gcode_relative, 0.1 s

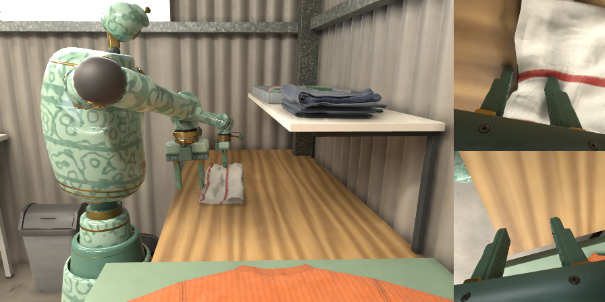R 345 -279 922, 6 0 -100, 100 -4 6, 50. L 449 441 774, 1 -5 -100, -4 -100 5, 40. Base. Camera 428 -1177 1229, 2 97 -23, 100 -2 0

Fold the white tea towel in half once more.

T2 G91 G1 X0.0 Y0.0 Z0.0 A0.0 B0.0 C0.0 S39.9
